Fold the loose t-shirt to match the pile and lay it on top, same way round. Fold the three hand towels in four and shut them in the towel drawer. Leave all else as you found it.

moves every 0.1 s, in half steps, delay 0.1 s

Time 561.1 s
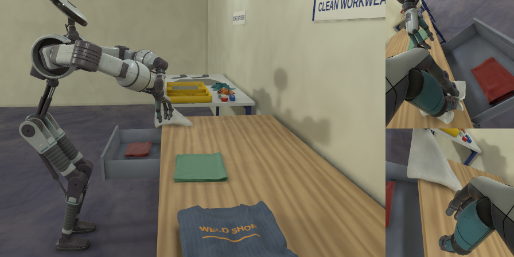C517 R460618723501600503548497588046t521524653i530591655m506592655e388521612 L442607814500600497495503600000t519457654i534439654m507435655e364540918

L474474485
L482480489
L489490494
hold
hold
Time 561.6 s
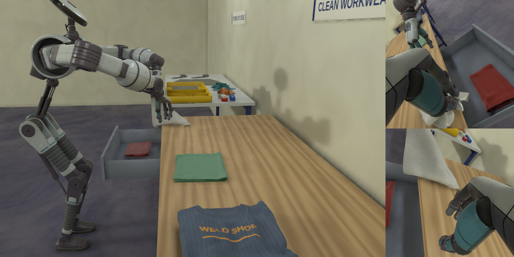C517 R460618723501600503548497588046t521524653i530591655m506592655e388521612 L436601810500600497495503600000t519457654i534439654m507435655e362538919

hold
hold
hold
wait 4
R500498500502500500500 L505492497
R498496500502500498500 L509482494e509486497
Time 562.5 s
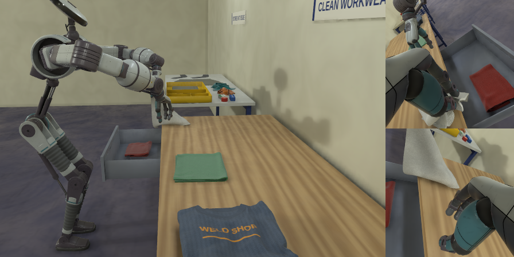C517 R460618723501600503548497588046t521524653i530591655m506592655e388521612 L436601810500600497495503600000t519457654i534439654m507435655e362538920

R498494498 L516472493
R497490495502500498500 L518466491
R496488497 L520460489
R496488497504500499500 L523454486
R496486497505500497500 L527448484
